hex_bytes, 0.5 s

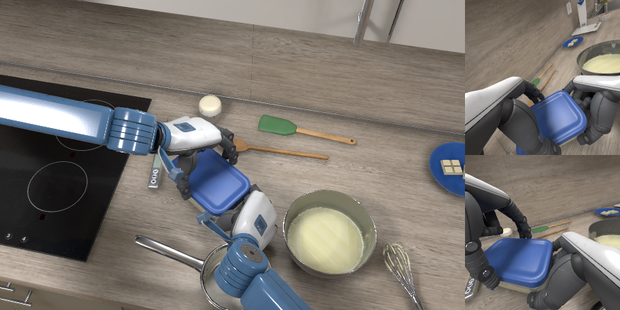R -18 1024 549, -45 73 51, 73 -2 68, 65, tips 21 10 177, 21 130 179, 9 63 89, -14 60 79, -31 60 72. L -62 952 598, 12 99 -8, -71 3 -70, 120, tips 22 4 177, 34 -137 178, 8 -137 178, -14 -61 79, -31 -59 73. Camera 1056, 0 82 57, 100 0 0

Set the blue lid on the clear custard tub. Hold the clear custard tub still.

800800800800800800A1C8008008008008008008008008008008008008008008007F47FB8597FA8297FD3B5800800800800800800800800800800800800800800800
